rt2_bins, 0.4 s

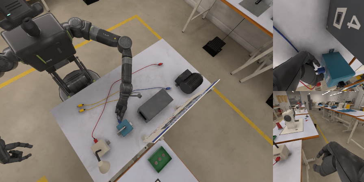R 539 -364 192, 33 52 -79, 85 -53 0, 12, tips 15 28 125, 15 66 126, 7 44 74, -10 40 66, -22 39 60. L 686 97 52, 62 -78 -3, 6 1 100, 12, tips 15 -28 124, 15 -66 126, 7 -43 74, -10 -40 68, -22 -39 59. Base. Camera 806 38 928, -23 30 -93, 64 76 9

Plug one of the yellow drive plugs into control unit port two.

0 128 128 128 128 128 128 223 128 128 128 128 128 128 128 128 128 128 128 128 128 128 128 98 133 159 160 93 85 223 128 128 128 128 128 128 128 128 128 129 129 126 128 128 128 128 128 128
